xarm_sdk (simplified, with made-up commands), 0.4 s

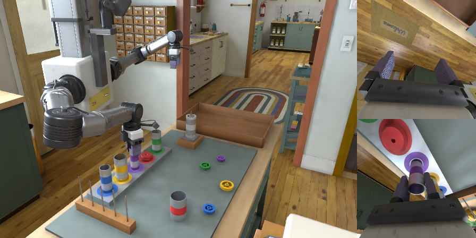R 339 -227 939, 0 0 -100, 74 -67 0, 35. L 345 517 1135, 0 0 -100, 0 -100 0, 94. Base. Camera 729 -1152 1513, -19 90 -40, 98 21 0
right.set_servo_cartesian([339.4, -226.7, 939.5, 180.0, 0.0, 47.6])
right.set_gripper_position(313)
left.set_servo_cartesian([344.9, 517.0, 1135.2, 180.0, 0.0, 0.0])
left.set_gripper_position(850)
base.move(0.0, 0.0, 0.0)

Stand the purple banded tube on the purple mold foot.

right.set_servo_cartesian([339.8, -227.7, 939.5, 179.7, 0.1, 47.6])
right.set_gripper_position(448)
left.set_servo_cartesian([345.0, 516.7, 1135.4, 180.0, 0.0, 0.0])
base.move(0.1, 0.1, 0.0)
